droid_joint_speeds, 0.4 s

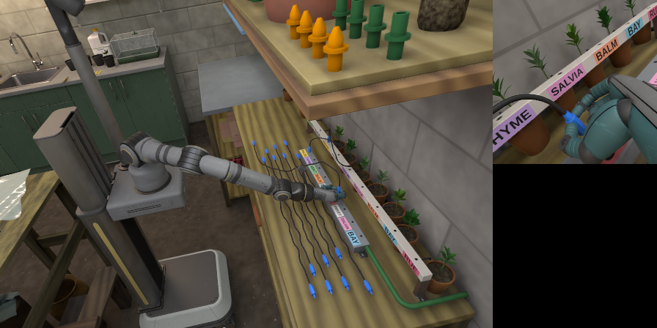R joints 44 81 38 55 142 17 -108, 740 -221 60, 82 47 -33, 49 -87 -3, 2, tips 13 28 89, 15 48 92, 6 37 53. Torso joints 573. Base. Camera 379 -966 814, 5 80 -60, 98 -16 -13

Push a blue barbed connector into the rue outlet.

[0.02, 0.08, 0.06, -0.06, -0.17, -0.02, 0.07, 1.00, 0.000, 0.000, 0.000, 0.000, 0.000, 0.000, 0.000, 0.000, 0.000, 0.000, 0.000, 0.000, 0.000]
